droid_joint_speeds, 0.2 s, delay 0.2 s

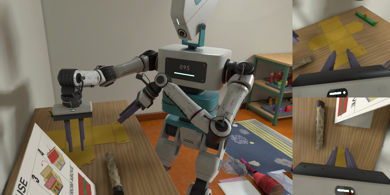R joints 83 14 -54 42 -118 102 -25, 647 -194 92, 6 7 -100, 73 -68 0, 30. L joints 56 0 -68 114 -143 84 33, 369 -199 97, 34 -62 -71, -88 -48 0, 44. Torso joints 256. Base. Camera 1144 404 579, -79 -49 -36, -53 85 1

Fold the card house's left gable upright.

[0.00, 0.00, 0.00, 0.01, 0.00, 0.00, 0.01, 0.77, 0.00, 0.00, 0.00, 0.01, 0.00, 0.00, 0.00, 0.65, 0.000, 0.000, 0.000, 0.01]
